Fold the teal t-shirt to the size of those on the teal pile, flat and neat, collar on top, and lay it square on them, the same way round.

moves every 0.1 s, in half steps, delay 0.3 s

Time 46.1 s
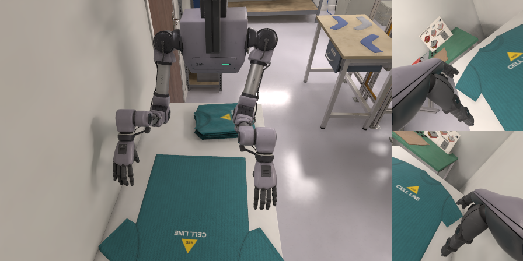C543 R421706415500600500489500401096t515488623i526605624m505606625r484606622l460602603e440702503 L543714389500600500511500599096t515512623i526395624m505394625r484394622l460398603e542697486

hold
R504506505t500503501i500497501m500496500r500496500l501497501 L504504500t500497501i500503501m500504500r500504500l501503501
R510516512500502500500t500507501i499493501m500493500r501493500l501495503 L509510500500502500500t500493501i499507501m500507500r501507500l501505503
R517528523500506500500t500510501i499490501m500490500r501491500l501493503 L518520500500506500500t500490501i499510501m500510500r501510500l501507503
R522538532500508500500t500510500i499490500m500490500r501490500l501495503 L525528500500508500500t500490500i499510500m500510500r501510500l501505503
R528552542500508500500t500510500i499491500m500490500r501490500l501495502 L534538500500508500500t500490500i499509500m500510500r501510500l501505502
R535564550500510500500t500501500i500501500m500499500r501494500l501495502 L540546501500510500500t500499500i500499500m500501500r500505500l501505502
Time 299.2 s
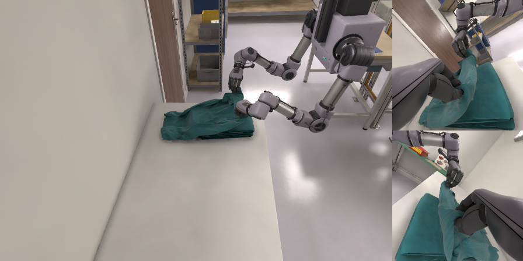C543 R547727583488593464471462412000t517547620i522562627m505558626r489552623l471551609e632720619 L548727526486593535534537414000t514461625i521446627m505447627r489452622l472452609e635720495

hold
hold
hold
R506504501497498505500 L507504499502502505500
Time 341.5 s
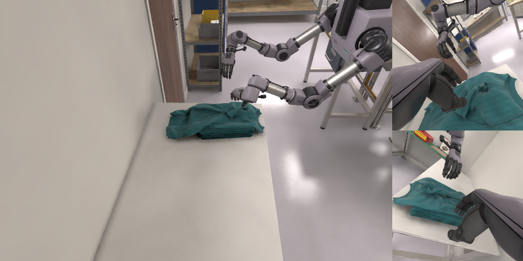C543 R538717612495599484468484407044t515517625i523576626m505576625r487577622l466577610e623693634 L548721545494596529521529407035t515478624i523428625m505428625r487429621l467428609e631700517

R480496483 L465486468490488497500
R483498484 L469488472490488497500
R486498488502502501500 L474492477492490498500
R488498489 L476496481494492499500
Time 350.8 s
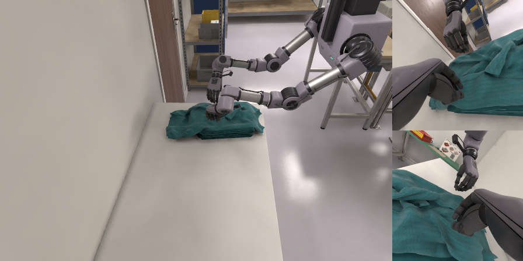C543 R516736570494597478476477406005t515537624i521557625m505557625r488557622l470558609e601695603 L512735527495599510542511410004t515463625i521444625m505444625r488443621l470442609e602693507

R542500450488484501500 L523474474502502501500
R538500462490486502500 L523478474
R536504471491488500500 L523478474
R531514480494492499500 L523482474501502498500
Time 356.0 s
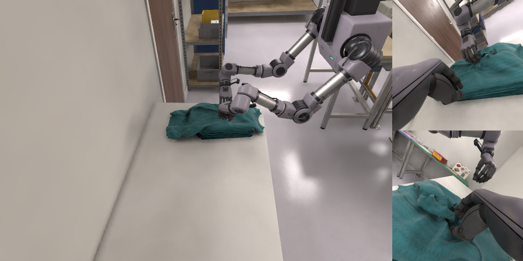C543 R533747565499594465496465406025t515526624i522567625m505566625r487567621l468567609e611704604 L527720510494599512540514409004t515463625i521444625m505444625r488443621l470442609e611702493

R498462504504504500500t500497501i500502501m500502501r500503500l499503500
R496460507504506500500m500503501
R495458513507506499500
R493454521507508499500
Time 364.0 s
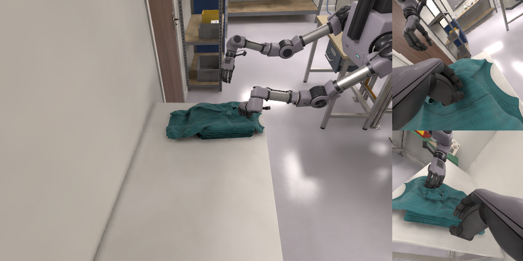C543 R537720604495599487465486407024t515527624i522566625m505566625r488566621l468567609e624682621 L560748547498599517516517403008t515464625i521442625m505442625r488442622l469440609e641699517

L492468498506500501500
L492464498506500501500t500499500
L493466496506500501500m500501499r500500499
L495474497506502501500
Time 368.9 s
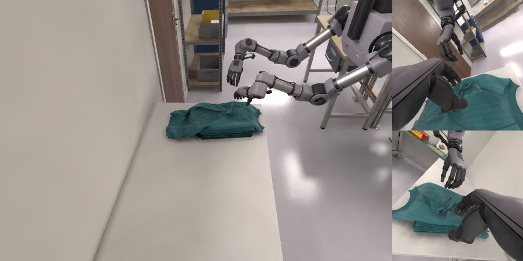C543 R549722597492598482462481409043t515518624i523576625m505576625r487576622l466577609e636697619 L555725552491597524534525410043t515482625i523424625m505424625r487423621l466424609e643699523

R524504488497502501500 L515502442500494500500
R523504487 L514500444501494498500
R519504490497502501500 L513500450501494498500
R516502491 L512500452
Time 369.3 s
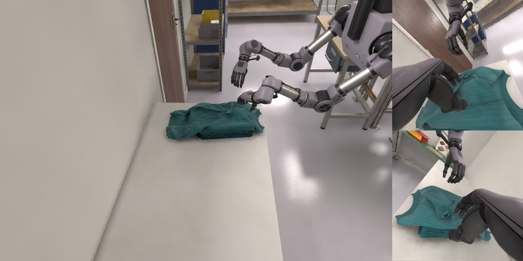C543 R555723594491598480461478410043t515518624i523576625m505576625r487576622l466577609e642703618 L558724537490597522539524411044t515483625i523423625m505424625r487423621l466423609e646704514

R513502493 L511500458500496500500
R512502495498500499500 L512502461500494500500
R509502496 L510500464
R509502496499500502500 L509500471500498500500
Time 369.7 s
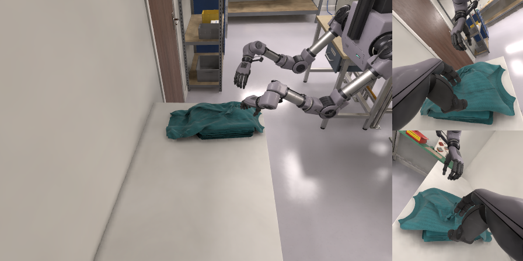C543 R559724592490597479460477411043t515518624i523576625m505576625r487576622l466577609e647707617 L561724527490597522542524412044t515483625i523423625m505424625r487423621l466423609e649707505

L505500482
L503502495500498500500
L500500500
hold
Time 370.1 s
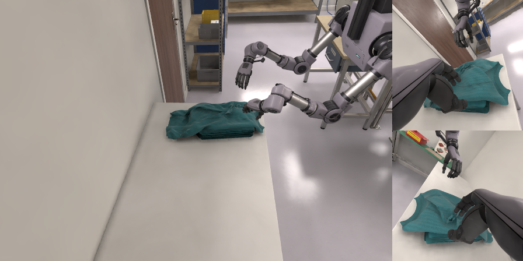C543 R561724591490597478460476412043t515518624i523576625m505576625r487576622l466577609e649708617 L563724520489597522544524414044t515483625i523423625m505424625r487423621l466423609e651709498

hold
hold
R507502504497500501500t500497500i500503500m500503500r500503500l499503500 L505502498501502503500t500503500i500498500m500497500r500498500l499497500
R512504507495498504500t500495500i500505500m500505500r500505500l499505500 L511506497504504505500t500505500i500495500m500495500r500495500l499495500
R518508509494496506500t500495500 L517508498505504507500
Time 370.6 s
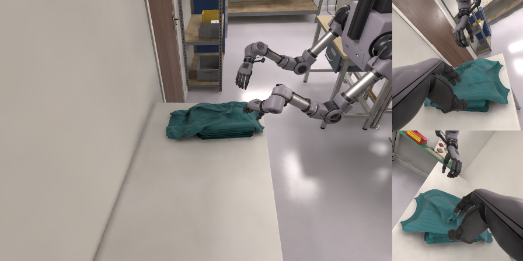C543 R561724591490597478460476412043t515518624i523576625m505576625r487576622l466577609e649709616 L563724519489597522545524414044t515483625i523423625m505424625r487423621l466423609e652709498

R519510508494494508500 L518510496505504507500
R522512509493494510500r500501500 L520512497506506510500m500499500
R526514511492492511500 L523516494510508512500
R530518511489492512500 L528518494511510513500
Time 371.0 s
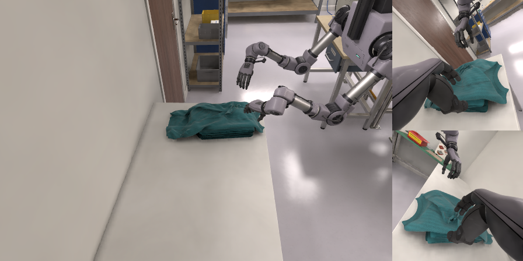C543 R564725592487596475462472412052t515513624i524580625m505580626r486580622l465581609e652710619 L565725519486596524542528414052t515487625i524419625m505420625r486419621l465419609e655711495

R530522511485490515500 L528522494510510515500
R533528511484488517500 L530528495513512518500
R533534511484486517500 L531534494515514519500
R530538507483486518500 L529538493517516520500
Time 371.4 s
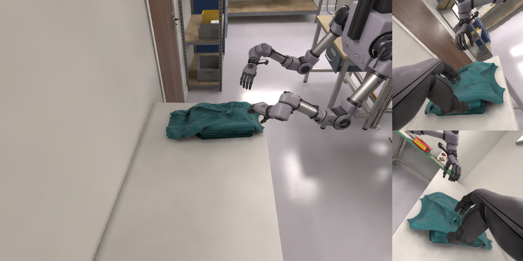C543 R569728594481593469470464412054t515512624i524581625m505581625r486581622l465582609e659714626 L570728518480593531535536414054t515487625i524419625m505419625r486418621l465418609e662714490

R527542505481484519500 L523540494517516520500
R522542505481484519500 L518542496517516520500
R516542504483484518500 L514544496517516520500
R511544501483484518500 L506546497517516520500
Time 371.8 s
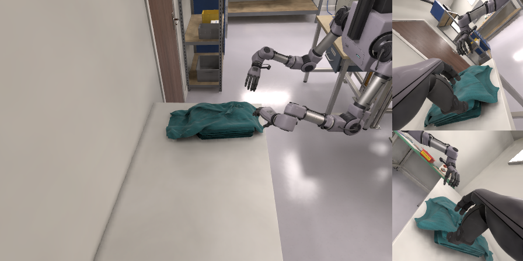C543 R575734595473586456484451414054t515512624i524581625m505581625r486581622l465582609e669716635 L576734517471586542520549415054t515488625i524419625m505419625r486418621l465418609e671716482

R505546498484484517500 L503544499516516517500
R503544495485486515500 L501542507513514514500
R501540489486486513500 L500542513511514513500
R502540488487488511500 L501540516511512513500
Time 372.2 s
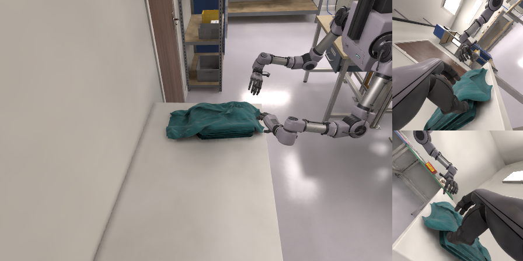C543 R579743595468575442502439421054t515512624i524581625m505581625r486581622l465582609e671715639 L579743517465575556502561420054t515488625i524419625m505419625r486418621l465418609e673715478

R498534487490490511500 L500534513510510512500
R499528488494492508500 L501528512507508508500
R499526488494492506500 L499526511505508507500
R498522490495492504500 L500522509504508505500
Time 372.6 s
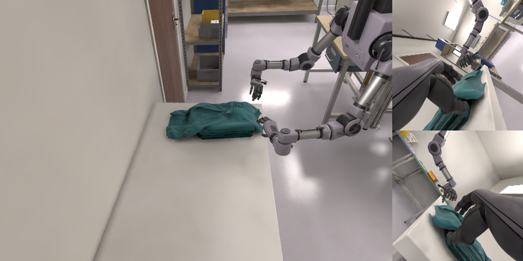C543 R579752593467564431516432429054t515512624i524581625m505581625r486581622l465582609e665714637 L579752520463565567488568427054t515488625i524419625m505419625r486418621l465418609e666713480

R498516492495494504500 L498518508504506505500
R500510496
L501502503
hold
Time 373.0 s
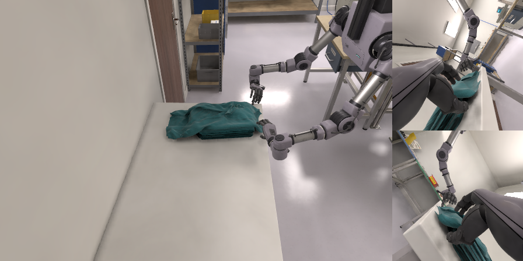C543 R579757590468559426524429433054t515512624i524581625m505581625r486581622l465582609e657711634 L579757522464559572479570432054t515488625i524419625m505419625r486418621l465418609e659711482

hold
L500500500
hold
R499500497 L499502502
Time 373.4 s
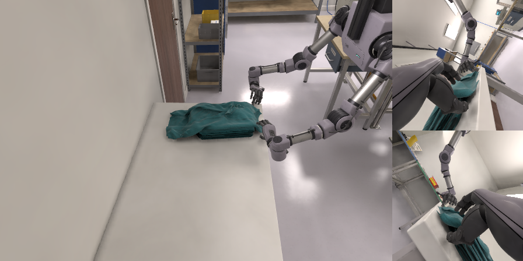C543 R579759590468558425525429434054t515512624i524581625m505581625r486581622l465582609e656710633 L579758523464558573478571433054t515488625i524419625m505419625r486418621l465418609e657710483

R498500492 L496502507
R496500486 L493502512
R495500484502500501500 L493502514
R496502482 L494502515
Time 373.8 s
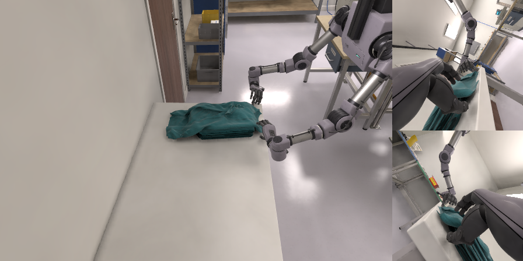C543 R579759590468558425525429434054t515512624i524581625m505581625r486581622l465582609e656710633 L579759523464558573478570433054t515488625i524419625m505419625r486418621l465418609e657710483

R497500480 L495502518
R497500480 L496502520
R498500478 L495502522
R499500477 L495500522
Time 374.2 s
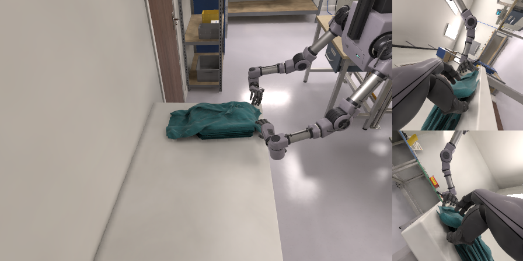C543 R578759586468558426525429434054t515512624i524581625m505581625r486581622l465582609e655711631 L577759526464558573478571433054t515488625i524419625m505419625r486418621l465418609e655709485

R500500475 L497500523
R501500476 L501500523
R502500479 L501500523
R504500480 L501500519
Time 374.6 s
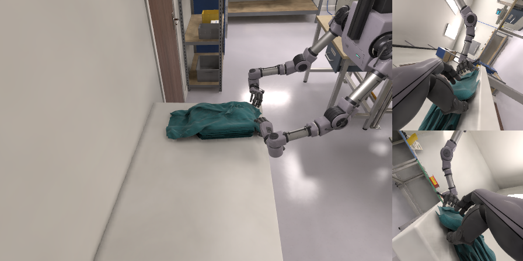C543 R578759582468558426525430434054t515512624i524581625m505581625r486581622l465582609e655711628 L576759531464558573478571433054t515487625i524419625m505419625r486418621l465418609e655709488

R505498482 L502498517
R504498484 L502496517
R503496486 L503498515
R503496490 L502498510
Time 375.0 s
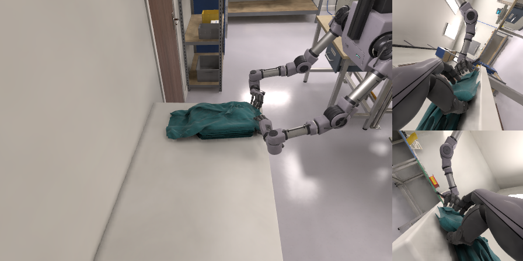C543 R578759577468558426525430434054t515512624i524581625m505581625r486581622l465582609e656712625 L576759536464558573478570433054t515487625i524419625m505419625r486418621l465418609e656710490

L500498504
R501500498
hold
hold
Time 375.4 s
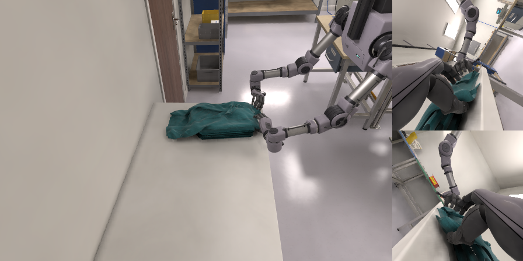C543 R579758574468558426525430434054t515512624i524581625m505581625r486581622l465582609e658713624 L577759539464558573478570433054t515487625i524419625m505419625r486418621l465418609e657712492

R501502503497498501500t500501500r500497500l501497500 L502500496503500499500r500503500l501503500
R502500505495498502500t500509500i500496500m500497500r501494500l501494500 L504500493506502501500t501491499i500504500m500502500r501506500l501506500
R501498507495498502500t500502500i500499500m500498500r500499500l500499500 L502500492506502501500t500499500i500501500m500501500r500501500l500502500
R502500505495498502500t500503500i500496500m500495500r500498500l500498500 L501498494504502500500t500497500i500504500m500504500r500502500l501503500
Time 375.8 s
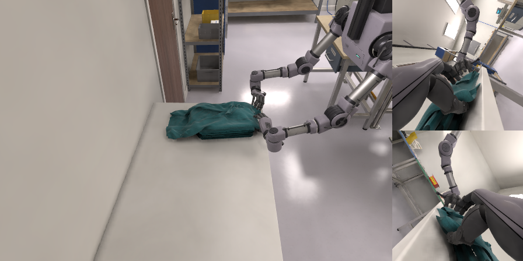C543 R579758574468558425525429434054t515512624i524581625m505581625r486581622l465581609e658713623 L577759539464558573478571433054t515487625i524419625m505419625r486418621l465418609e657712492

R502500505496498500500t500503500i500495500m500495500r500496500l501497500 L505500496504502500500t500497500i500505500m500505500r500504500l501503500
R503500506496498500500t500504500m500495500l501495500 L505500496504502500500m500505500l501505500
R502500505496498500500t500504500i500495500m500495500r500495500l501495500 L502498496504502500500t500496500i500505500m500505500r500504500l501504500
R503500504496498500500t500504500i500495500m500495500r500495500l501495500 L502498496504502502500t500496500i500505500m500505500r500504500l501504500
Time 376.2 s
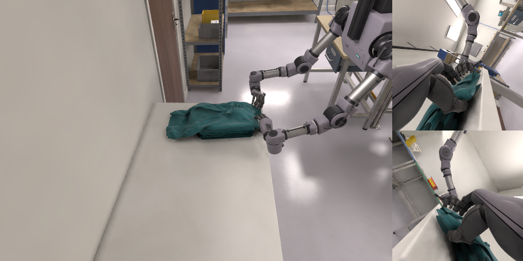C543 R579758575468555423527427437046t515517624i523577625m505577626r487577622l466577609e656712624 L577758537465555576477573436047t515484624i523422625m505422625r486422621l466423609e656710491

R500498504495498502500t500504500i500495500m500495500r500495500l501496500 L503500495505502503500t500496500i500505500m500505500r500504500l501504500
R502500505496498500500t500504500i500495500m500495500r500495500l501496500 L505500496506502501500t500496500i500505500m500505500r500504500l501504500
R502500505496496500500t500505500i500496500m500496500r500496500l501496500 L502498496504502500500t500496500i500505500m500505500r500504500l501504500
R503500504496496500500t500505500i500495500m500496500r500496500l501496500 L502498496504504500500t500496500i500505500m500505500r500504500l501504500
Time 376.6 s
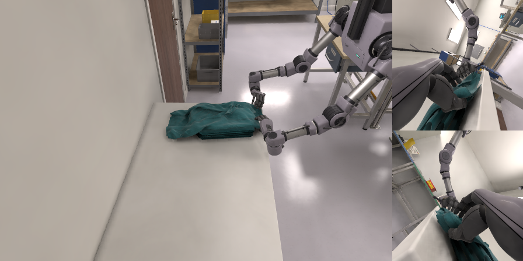C543 R580758576469552420528425440034t515522625i523571625m505570626r487570622l467571609e654711625 L578758537465552578475575439035t515478624i523429625m505428625r487428621l467429609e654709490

R501500503496498500500t500505500i500496500m500496500r500496500l501496500 L503500495504504500500t500496500i500505500m500505500r500504500l501504500
R503500504496498500500t500505500i500495500m500495500r500496500l501496500 L503500495504502500500t500496500i500505500m500505500r500504500l501504500
R503500504496498500500t500505500i500496500m500496500r500496500l501496500 L502500496504502500500t500495500i500504500m500504500r500504500l501504500
R503500504495498502500t501509498i500495499m500497499r500496500l501496500 L502500496504502500500t500495500i500504500m500504500r500504500l501504500
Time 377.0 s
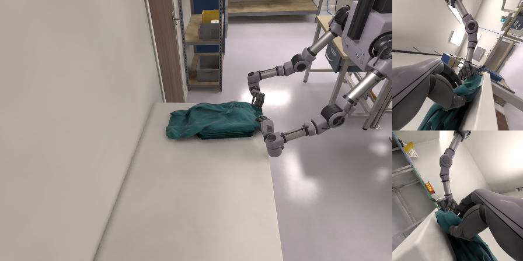C543 R580758577471549418529423443023t515527625i522565625m505565626r488565622l468566609e651709626 L579758536467549581474577442024t515474624i522435625m505435625r487433621l468434609e651708490

R501500503495498502500t503526490i499486495m500492497r501493500l501494500 L502500496504502500500t500496500i500504500m500504500r500504500l501504500
R501500503496498500500t505538480i498479491m500488495l501494500 L502500496504502500500t500495500r500504500
Rt505533480i498481491m500489495 Lt501487496i499507498m500504499r501506500l501504500
Rt505530483r500498500 L500500500t503473489i499515494m500508497r501508500l501506500
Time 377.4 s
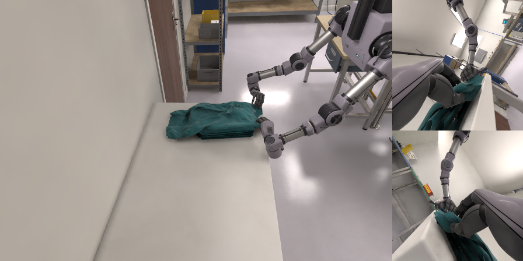C543 R581757578472546416531421447008t516536623i521558625m505560625r488560622l469560609e649707626 L579757535468546583473579445013t515468624i522440626m505440625r488438621l469439609e647705489

Rt504528484i499482492m500491496r500498500l500498500 Lt503472487i499516493m500508496
Rt505532481i498479491m500489496r500498500 Lt505465480i498520490m500511495r500504500
R500500500t505533480i498478490m500488495r500498500l500498500 Lt506463478i498522490l500502500
Rt505534480i498477490r500498500 Lt506463477i498523489m500512494r500503500
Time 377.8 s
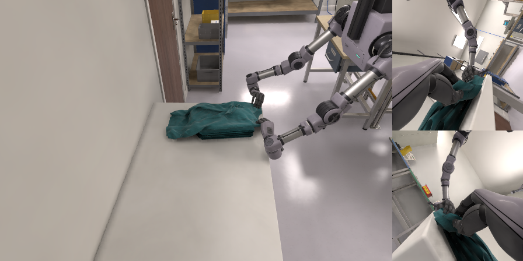C543 R581757578472545415531420448000t516543621i521557624m505557624r489555622l470555609e646706626 L580758535468545584472580447001t515460623i521445625m505444625r489446622l470445609e644702489

Rt506534479i498477489m500487494r500497500l500498500 Lt506462477m500513494l500502500
Ri498476489 Li498524488r500503499
Rt506535478 Li498525488r500503499l500502500
Rl500499500 Lt506461476m500513493r500503499
Ri498476488
Rm500486494 Lm500514494r500503499l500501500
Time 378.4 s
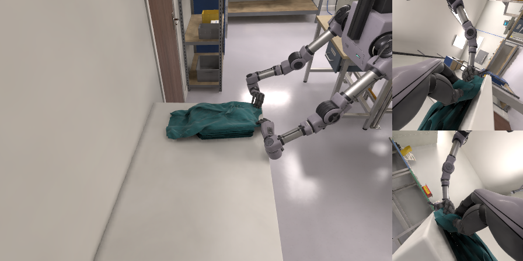C543 R581757578472545415531420448000t515543622i521556625m505556625r489551622l471552609e646706626 L580758535468545584472580447000t515460623i521445625m505445625r489449622l471449609e644702489

hold
Rt506536478r500498499 Li498526487r500503499
Ri498475488l500499500 Lt506460476m500514493r500504499l500501500
hold
Rr500499500 Lt506459475
Rm500486493
Rt506537477
hold
R502498501 L501498498
R502492501501500498500 L501492498499500497500
R506488501501500494500 L505486498498500495500
R508484502502500492500 L510482498498500495500
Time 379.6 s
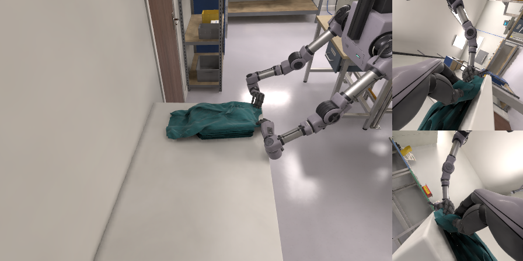C543 R581757578472545415531420448000t515543622i521556625m505556625r489550622l471551609e646706626 L580758535468545584472580447000t515460623i521445626m505446626r489450623l472451609e644702489

R509480500502500492500 L510480498499500493500
R509476500503502490500 L510476498498498490500
R511472501502502488500 L511472497498498487500
R516468504503502486500r500499500 L518470496499500486500
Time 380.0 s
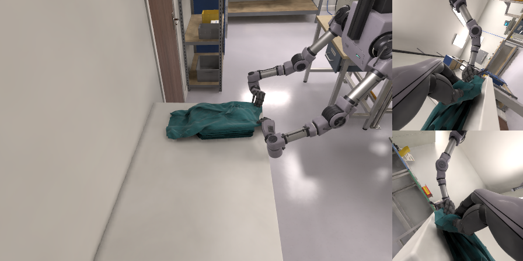C543 R582755578475547415528420447000t515543622i521556625m505556625r489550622l471551609e652709627 L581754534470547583475580446000t515460623i521445626m505446626r489451622l472451609e652708488

R517466502502502483500 L518466496499498486500
R518466500500502482500 L520466497498498483500
R520466501501502480500 L523466499499498481500
R523464503502502479500 L525466500500496479500
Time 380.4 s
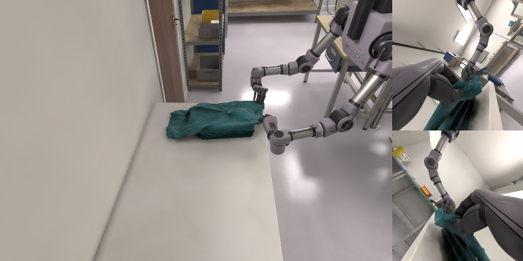C543 R585748579478552417519419445000t515543622i521556625m505556625r489550622l471551609e661714629 L584748534474551582483581444000t515460623i521445626m505446626r489451622l472451609e661713487

R524466501502504479500 L526466498500496479500
R525468500502504479500 L526468498501496478500
R523472499501504480500 L524470497500496479500
R521476502500504482500 L523474499499496481500
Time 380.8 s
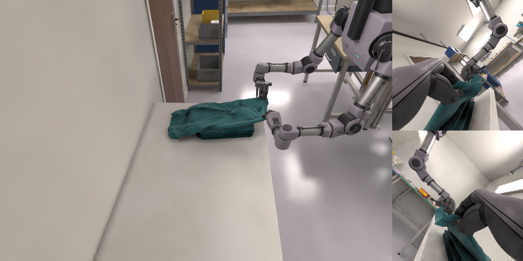C543 R590741579485556418506418443000t515543622i521556625m505556625r489550622l471551609e669717631 L589741533480556581496582442000t515460623i521446625m505446626r489451622l472451609e671717484

R520480501500504482500 L521480500500496482500
R518484500501502485500 L521484500501496485500
R514488499500502487500 L516486499500498487500
R513490500499502488500 L514490499501498489500
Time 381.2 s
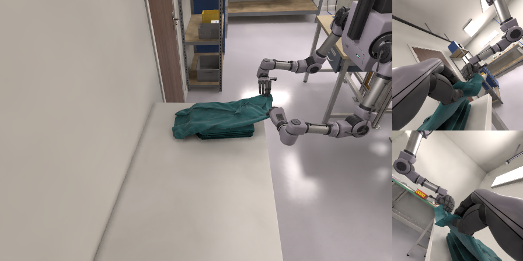C543 R595735579491559420492419442000t515543622i521556625m505556626r489550622l471550609e677719634 L594735533487559579510581442000t515460623i521446625m505446626r489451622l472451609e679718482

R511492501500502491500 L512492499502498492500
R509494500501502494500 L510494498500498491500
R507496499500502496500m500485493 L507496499
hold
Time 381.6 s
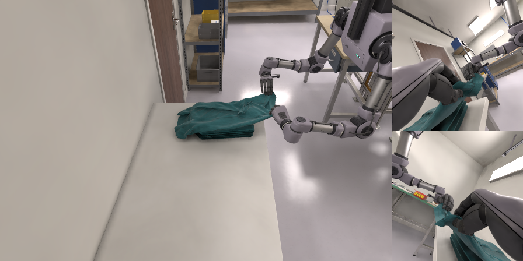C543 R598733579496560420483421442000t514543622i521556625m505556626r489550622l471551609e681719635 L598733532491560580519580443000t514460623i521446625m505446626r489451622l472451609e684719480

Rl500499500
hold
hold
hold
hold
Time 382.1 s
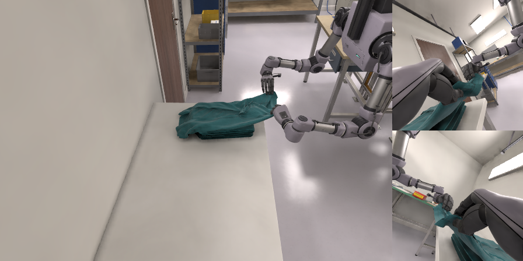C543 R599732579496560420481421442000t514543622i521556625m505556626r489550622l471550609e683719636 L599732532492560580522579443000t514460623i521446625m505446626r489451622l472451609e685719479

B493500500
B479500501
B464500502
B452500502
B446500502
B448500502
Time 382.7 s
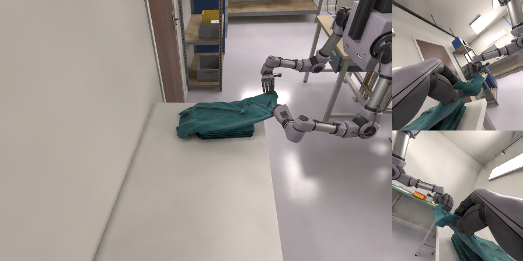C543 R601732579496560420481421442000t514543622i521556625m505556626r489550622l471550609e686719636 L601731532492560580522579443000t514460623i521446625m505446626r489451622l472451609e689719479

B458499502
B471499501
hold
hold
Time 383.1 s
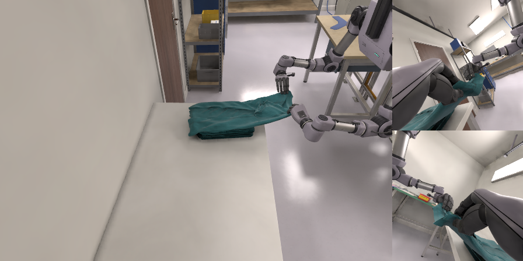C543 R625732579497560420481421441000t514543622i521556625m505556626r489550622l471550609e707719636 L625732532492560579523579443000t514460623i521446625m505446626r489451622l472451609e711719480

R491496500 L492496498500500500500
hold
hold
L502502501
